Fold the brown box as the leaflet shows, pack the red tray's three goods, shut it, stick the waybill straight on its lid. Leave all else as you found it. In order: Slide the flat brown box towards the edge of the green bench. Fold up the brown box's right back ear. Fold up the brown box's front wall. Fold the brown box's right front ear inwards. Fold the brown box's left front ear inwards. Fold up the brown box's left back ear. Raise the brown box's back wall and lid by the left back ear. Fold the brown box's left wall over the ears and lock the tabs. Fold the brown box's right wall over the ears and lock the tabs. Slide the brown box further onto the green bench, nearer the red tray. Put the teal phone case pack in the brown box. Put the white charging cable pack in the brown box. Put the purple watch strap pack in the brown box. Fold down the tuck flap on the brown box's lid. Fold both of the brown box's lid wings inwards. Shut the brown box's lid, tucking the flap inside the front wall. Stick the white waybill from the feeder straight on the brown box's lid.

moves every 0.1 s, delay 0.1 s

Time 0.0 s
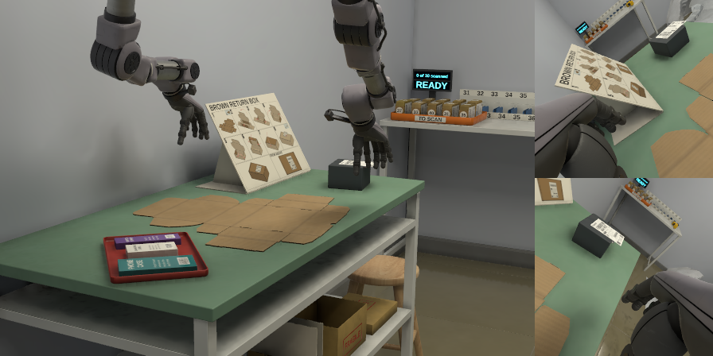C512 R565595764500600500546500589096t515488623i526605624m505606625r484606622l460602603e550499676 L446580792500600500454500411096t515512623i526395624m505394625r484394622l460398603e414518693

hold
R510496503504501498500 L508491499500504498500t500497501i500503501m500504500r500504500l501502501
R525489509510504494500 L520476497500511495500t500493502m500502500r501506500l501504502
R536483511515505492500 L528466494501515493500t500481504i499509503m500505501l501504502
R537478513517505491500 L531463492502517492500t500499500i500501500m500502500r500501500l500500501
R535477510517504492500 L529466489502517492500t500501499i500503500m500504500r500503500l500501501
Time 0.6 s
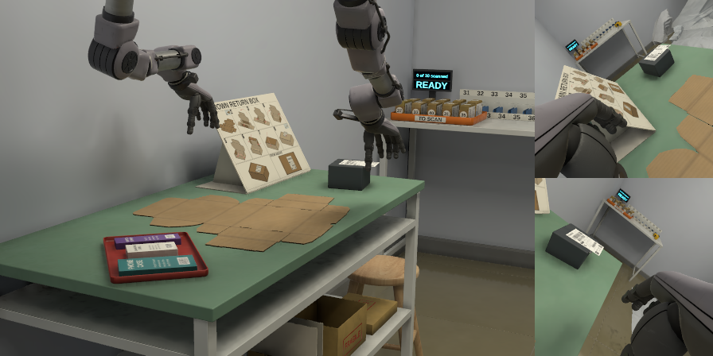C512 R578589769510598518550479584096t515488623i526605624m505606625r484606622l460602603e551502671 L456568790508600501439506421085t515500626i525401626m505398626r484399622l461402605e412517694

R533474510518502492500 L527466488502518493500t500503498i500501499m500504499r500505500
R532471508518501492500 L525466486502518493500t500498500i499506500m500507500l501505502
R530470506518500492500 L525467484502518493500t500496500i500504500m500505500r500505500l501506503
R526467505518498492500 L523468482503518494500t500496500i500504500m500505500r500505500l501506503
R523466503517497492500 L522469482504518494500i500503500m500504500r500505500
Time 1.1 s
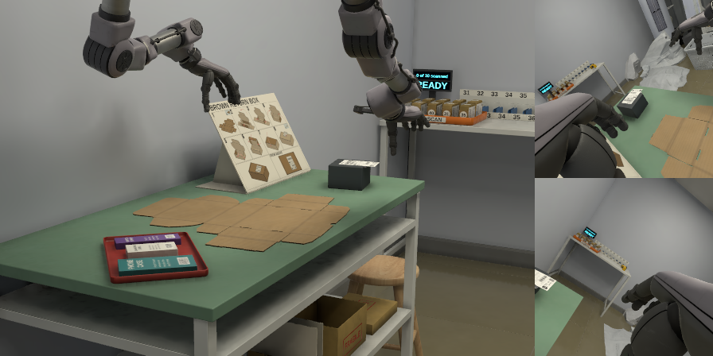C512 R594573775522585547546448572096t515488623i526605624m505606625r484606622l460602603e554506664 L470551783520598502419517445079t515500625i525406626m505406625r485406622l462407608e410516695

R520464501518496492500 L520469479504518494500t500497500i500503500
R516463500517494493500 L518471479504517495500t500489500i500504500m500503500
R511462497516492493500e501510482 L517472478504517495500t501474499i499512500m500507499
R507463494515490494500e500510481 L516473478505517495500t500501500i500500499m500501500
R503463492514488494500 L514473476505517495500m500498500
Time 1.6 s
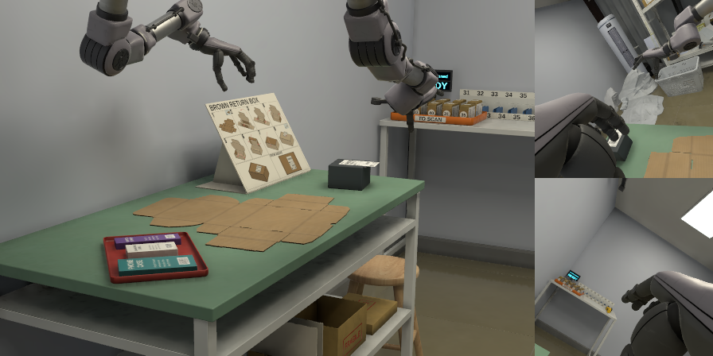C512 R601554775524565573531424557096t515488623i526605624m505606625r484606622l460602603e556510656 L480536772529596503408529474054t516483625i524416626m505413625r485409622l463411609e407515696

R500464490512487494500 L513474475505517495500i501494500
R495466488510485494500 L509480480504514496500
R491468486508483495500 L504490490
R488471483506483495500
R485474481504482495500
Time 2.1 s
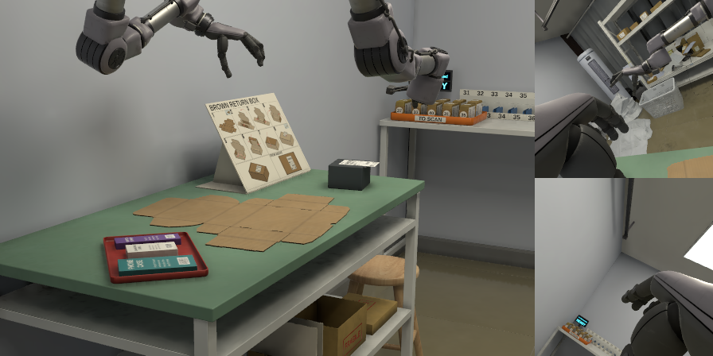C512 R598536769507550586508413549096t515488623i526605624m505606625r484606622l460602603e559513645 L484528764534594503406534493073t515497625i524409626m505409625r485409622l463411609e406514697

R482478479501481495500
R482482477499482495500
R481486475496482495500
R480490473493482495500
R481493471491483495500
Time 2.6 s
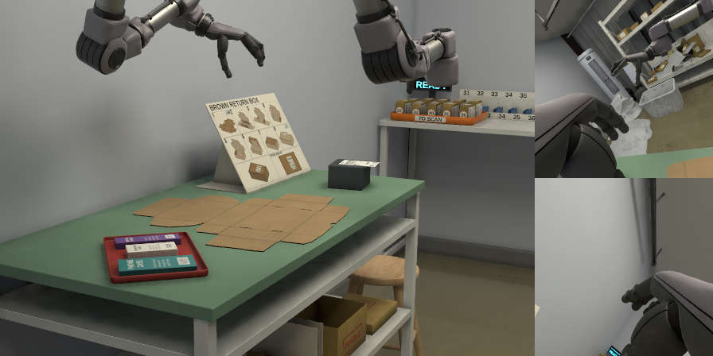C512 R588528756484554583484416551096t515488623i526605624m505606625r484606622l460602603e562515635 L484528764534594502406534493073t515497625i524409626m505409625r485409622l463411609e405514697

R482495469489485495500
R484498468487487495500
R486499468486489495500
R488500466484490495500
R490501465483492495500
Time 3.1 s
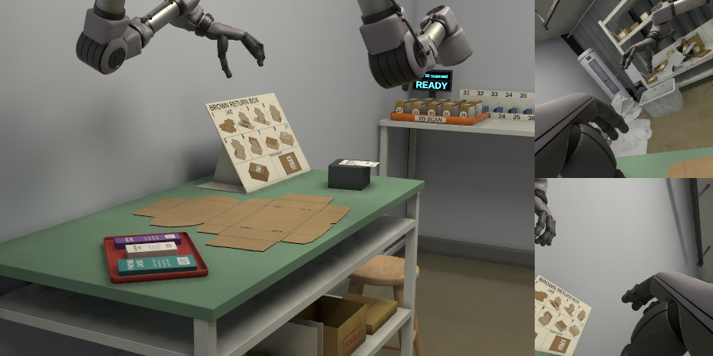C512 R579527739474573563463432564096t515488623i526605624m505606625r484606622l460602603e564516624 L484528764534594502406534493073t515497625i524409626m505409625r485409622l463411609e405514697

R492502466483494495500
R494501465482496494500
R496501465482498494500
R498500464482500494500
R499500472486500495500
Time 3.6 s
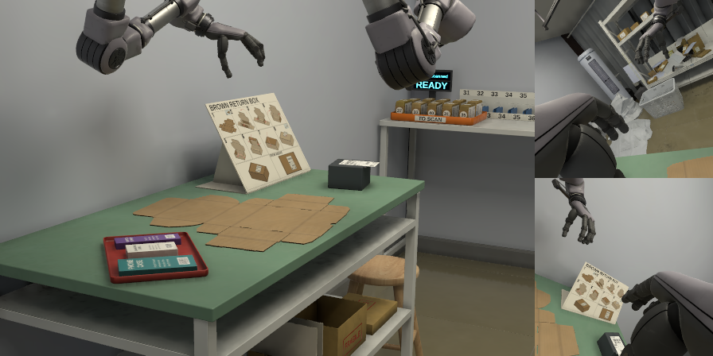C512 R577528719480591536454459579096t515488623i526605624m505606625r484606622l460602603e567515614 L484528764534594502406534493073t515497625i524409626m505409625r485409622l463411609e405514697

R500499485
R500499497498500499500
hold
hold
hold
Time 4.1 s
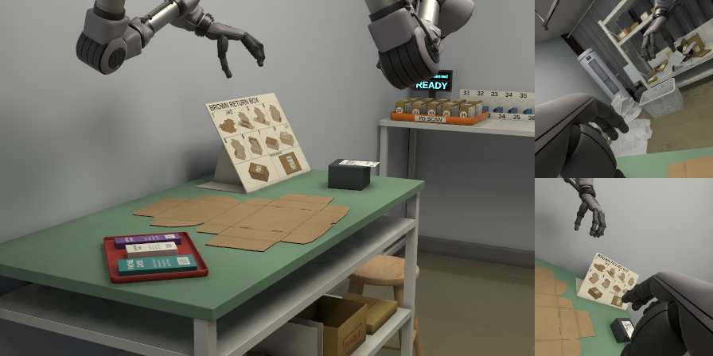C512 R578528715483594530453466581096t515488623i526605624m505606625r484606622l460602603e567514612 L484528764534594502406534493073t515497625i524409626m505409625r485409622l463411609e406514697

B500499501
B500496506
B500491512
B501485519
B501480526
L501500500 B502475533
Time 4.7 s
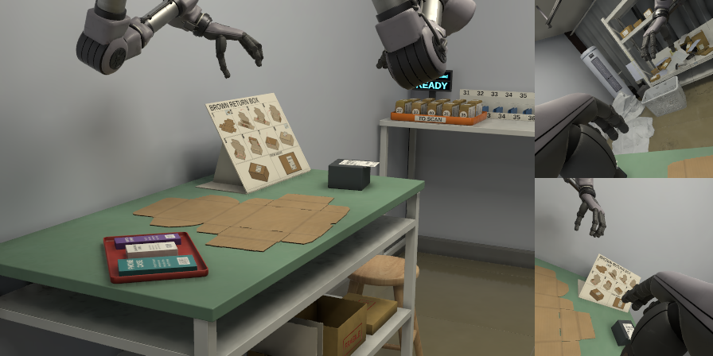C512 R578528718482594529449466579096t515488623i526605624m505606625r484606622l460602603e573514615 L482528762534594504407534488073t515497625i524409626m505409625r485409622l463411609e407514691

B502470539
B503465545
B503461550
B503458555
B504453561
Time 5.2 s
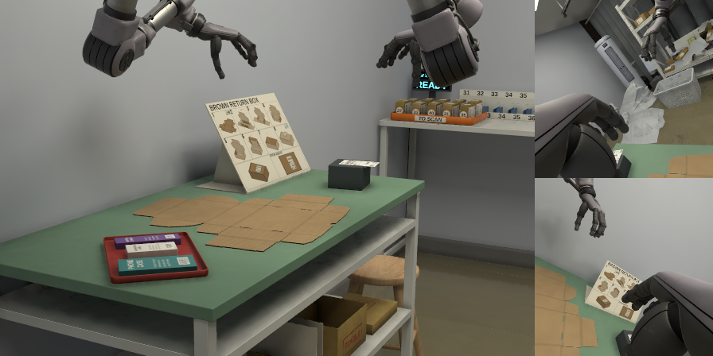C512 R580528727477594525436466569096t515488623i526605624m505606625r484606622l460602603e592514624 L478528755533594510410534473073t515497625i524409626m505409625r485409622l463411609e416514673

B505450566
B505447569
B506444573
B506440579
B507438581
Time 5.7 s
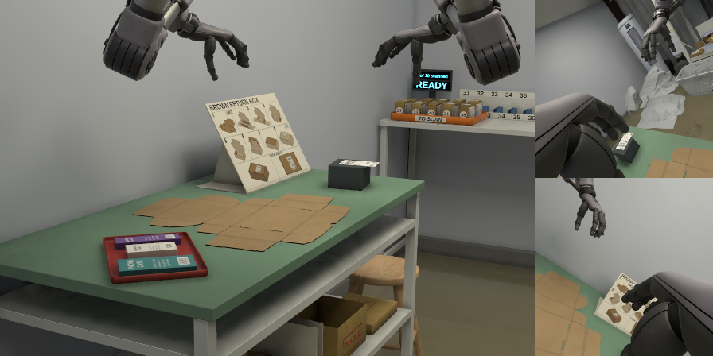C512 R581528742472594519421466551096t515488623i526605624m505606625r484606622l460602603e618514645 L475528743530594518420534451073t515497625i524409626m505409625r485409622l463411609e436514648

B507436585
B508434586
B508432589
B508432589
B508432590
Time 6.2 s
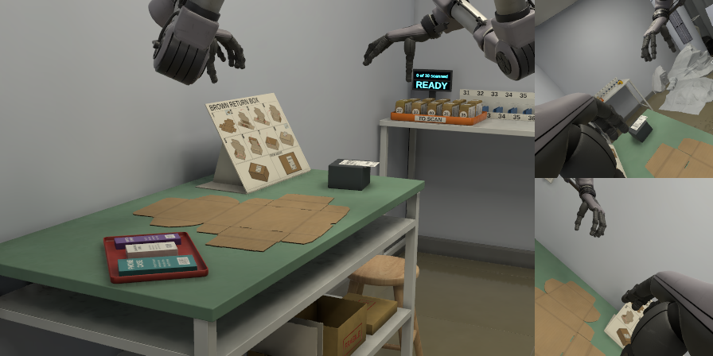C512 R576528759467594509409466524096t515488623i526605624m505606625r484606622l460602603e641514678 L475528728523594526439534429073t515497625i524409626m505409625r485409622l463411609e466514625

B508431591
B508432589
B507432588
B507433588
B507434587
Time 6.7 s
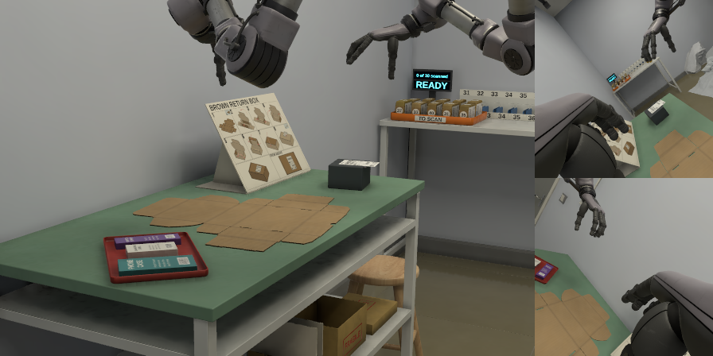C512 R566528774466594498406466494096t515488623i526605624m505606625r484606622l460602603e653514718 L480528712513594532464534413073t515497625i524409626m505409625r485409622l463411609e505514612

B507437583
R499500500 B507438580
B507441576
B506444573
B505447571
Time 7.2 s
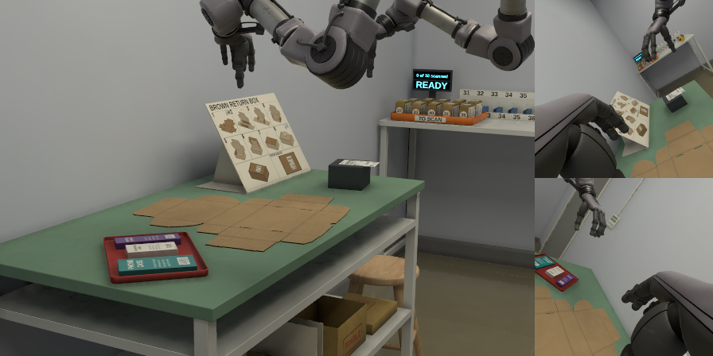C512 R553528784468594489412466468096t515488623i526605624m505606625r484606622l460602603e652515755 L488528701504594534490534407073t515497625i524409626m505409625r485409622l463411609e540514612

B504450566
B504454560
B504457555
B503462550
B503467544
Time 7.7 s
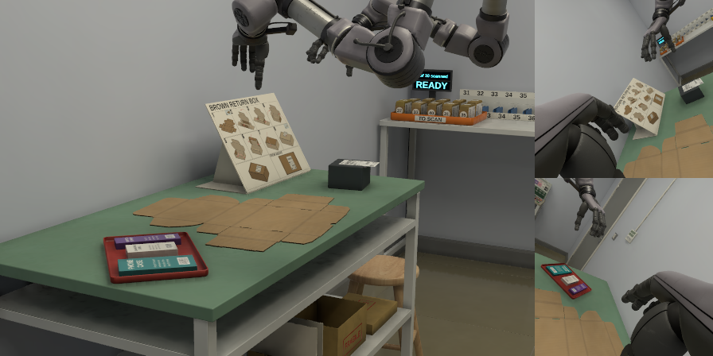C512 R542528789471594482420466450096t515488623i526605624m505606625r484606622l460602603e645515782 L496528694496594534510534407073t515497625i524409626m505409625r485409622l463411609e566514618

B502472537
B502476531
B501481524
B500486518
B500492511
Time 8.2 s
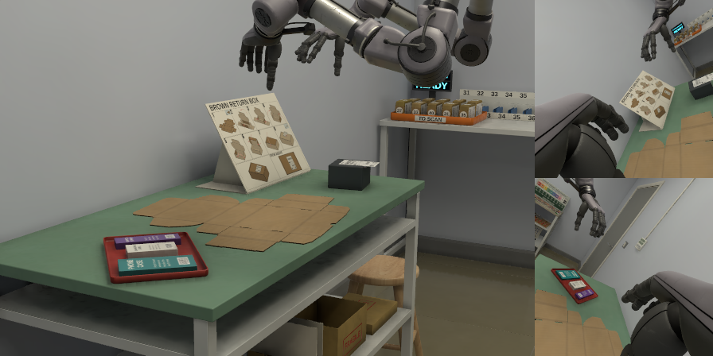C512 R536528791473594479426466442096t515488623i526605624m505606625r484606622l460602603e640514794 L500528692493594534520534408073t515497625i524409626m505409625r485409622l463411609e578514623

B500497505
hold
hold
hold
hold
R500501500 L500501500
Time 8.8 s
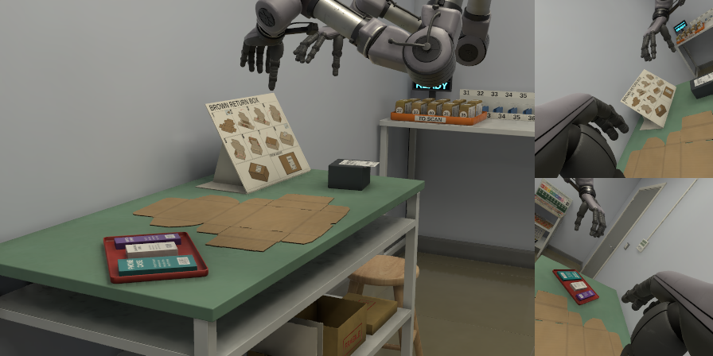C512 R536528791473594479426466442096t515488623i526605624m505606625r484606622l460602603e639514795 L501528691493594533521534408073t515497625i524409626m505409625r485409622l463411609e578514623

R500505500e500505500 L500505500e500505500
R500510500e500510500 L500510500e500510500
R500515500e500516500 L500515500e500516500
R500520500e500520500 L500520500e500520500
R500525500e500523499 L500525500e501523500
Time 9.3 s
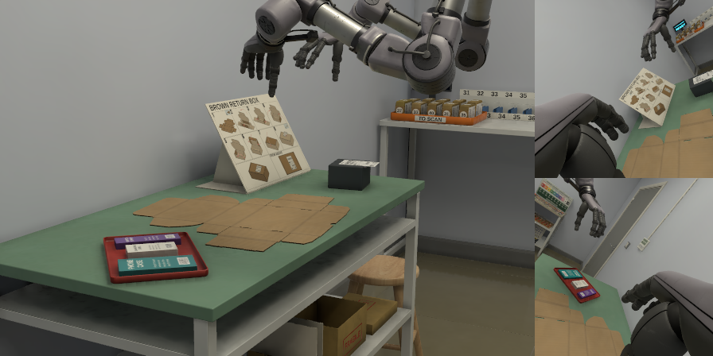C512 R536534791473594479427466442096t515488623i526605624m505606625r484606622l460602603e639520795 L501534691493594533521534408073t515497625i524409626m505409625r485409622l463411609e579520623

R500529500e501524497 L500529500e502524501
R500525500e500522498 L500525500e501522501
R500522500e500521499 L500522500e501521500
R500519500e500521501 L500519500e500521500
R500521500e500522501 L500521500e500522500
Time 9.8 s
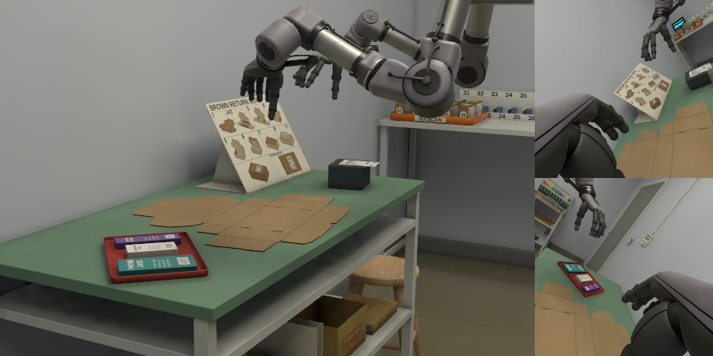C512 R536547791473594479426466442096t515488623i526605624m505606625r484606622l460602603e639532794 L501547691493594533521534408073t515497625i524409626m505409625r485409622l463411609e579532624

R500521500e500522500 L500521500e500522500
R500521500e500522500 L500521500e500522500
R500521500e500522500 L500521500e500522500
R500522500e500522500 L500522500e500522500
R500522500e500522500 L500521500e500522500
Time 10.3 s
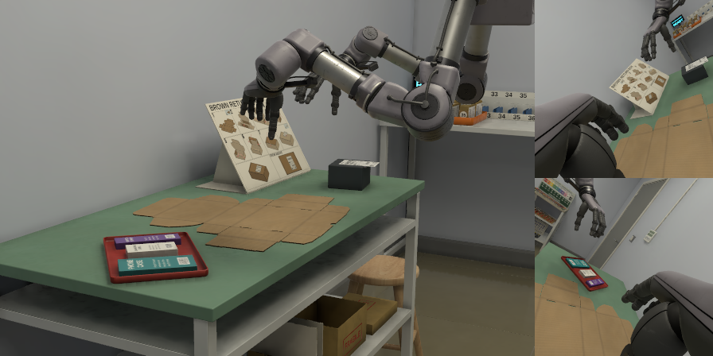C512 R536559791473594479426466442096t515488623i526605624m505606625r484606622l460602603e639543794 L501558691493594533521534408073t515497625i524409626m505409625r485409622l463411609e579543624

R500521500e500522500 L500521500e500522500
R500522500e500522500 L500522500e500522500
R500522500e500522500 L500522500e500522500
R500523500e500522500 L500523500e500522500
R500523500e500522500 L500523500e500522500
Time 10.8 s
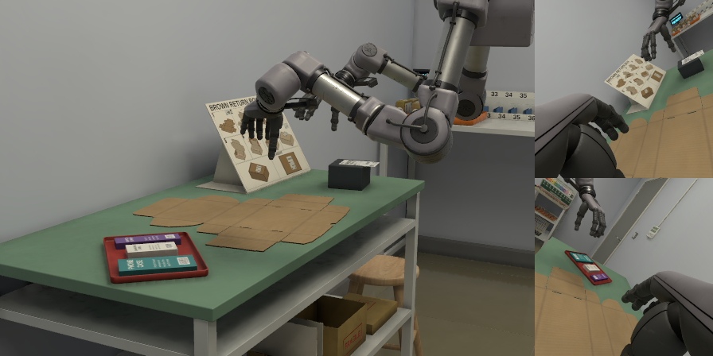C512 R536570791473594479426466442096t515488623i526605624m505606625r484606622l460602603e639555794 L501570691493594533521534408073t515497625i524409626m505409625r485409622l463411609e579555624

R500522500e500522500 L500522500e500522500
R500521500e500522500 L500521500e500522500
R500521500e500522500 L500521500e500522500
R500520500e500521501 L500520500e500521499
R500516500e500520502 L500516500e499520499
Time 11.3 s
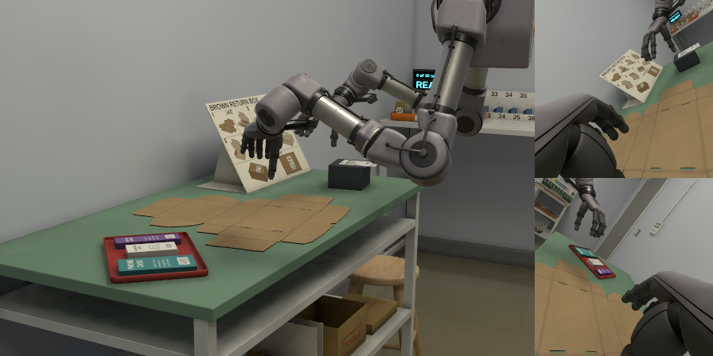C512 R536581791473594479426466442096t515488623i526605624m505606625r484606622l460602603e639566794 L501581691493594533521534408073t515497625i524409626m505409625r485409622l463411609e579566624

R500512500e499517503 L500512500e498517498
R500506500e500510502 L500506500e499510499
hold
hold
hold
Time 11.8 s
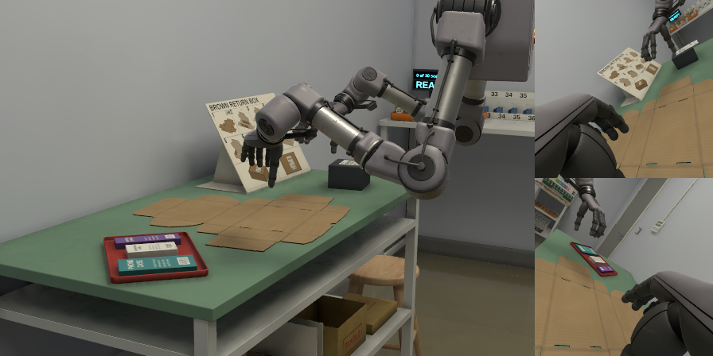C512 R536584791473594479427466442096t515488623i526605624m505606625r484606622l460602603e639570795 L501584691493594533521534408073t515497625i524409626m505409625r485409622l463411609e578570623

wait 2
Rm500491500r500498500
Rm500470494r502475500l502490504
Rm500447474r505445484l508461504
Ri500499500m500449453r504441458l512439482
Rm500470457r502463446l510449455
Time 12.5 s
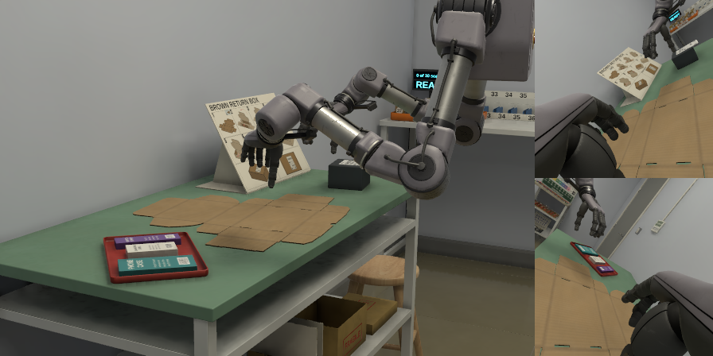C512 R536584791473594479426466442076t515488623i526605625m505552599r488552605l469561606e639570795 L501584691493594533521534408073t515497625i524409626m505409625r485409622l463411609e578570623

Rr500489464l504477457
Rm500499492r500499485
Rr500500496l500500493
R496503502500501500500t500502500i500496501l500500496 L496503502500499500500
R483513507500504500500t500501500 L482512508500496500500
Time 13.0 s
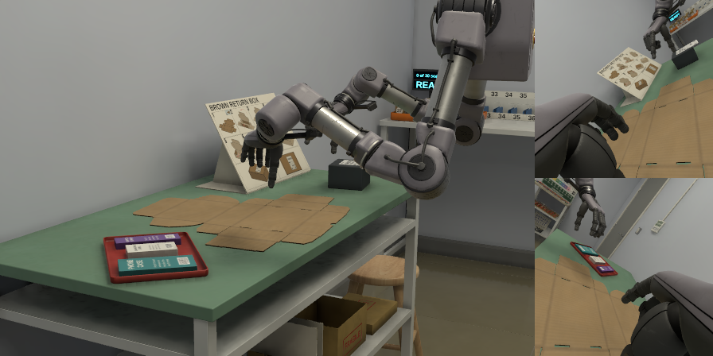C512 R535585791473594479426466442070t515488623i526604625m505544574r489540567l473537561e639570795 L500584691492594533521534408073t515497625i524409626m505409625r485409622l463411609e578570624

R468523513500507501500t500511503i499485502m500500499r500500498l500500498 L467521515501493500500
R459529516499509501500t500505501i500497500m500499500r500500499 L459526519501492501500
R459529516499510501500t500507501i500497500m500500501 L458527519501492501500
R461530516500510501500i500498499m500500501 L459527519501491501500
R461529516501509501500t500504500 L459526518500491501500
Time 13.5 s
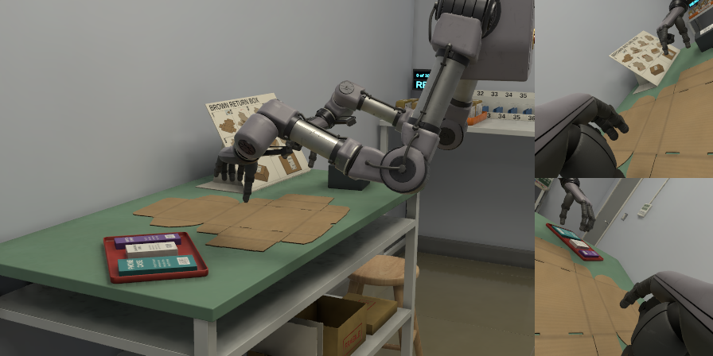C512 R517598798469593482419464454057t515497625i525594626m505543575r489540566l473537559e622572786 L481597700488593534533536413073t515497625i524409626m505409625r485409622l463411609e570572643

R459530516500510501500t500506499i500495500 L458527519500491501500
R460528516500510501500t500509495i500494496 L459526518501491501500
R464529515500509501500t500510490i500494494 L462527517501492501500
R469528513501508501500t500504494i500495493 L468526514500493501500
R481528508t500504495i500496495 L479526509500495501500
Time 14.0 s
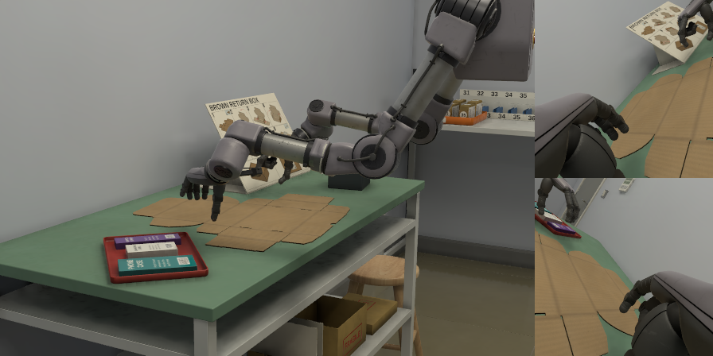C512 R497613805465593486413463467039t516509617i524584620m505543575r489540566l473537559e604567784 L461610708483593533544537418073t515497625i524409626m505409625r485409622l463411609e556566657

R491526503501503500500t500510499i499489498m500500498r500500499l500501499 L490525504
R499516501t500501498i500499498m500500499r500500501l500501500 L498516500
Rt500505500i500495499m500500499r500499500
Rt500511498i499489497m500500497r500500497l500500498
Rt500497499i500503499m500500501r500500501l500500501
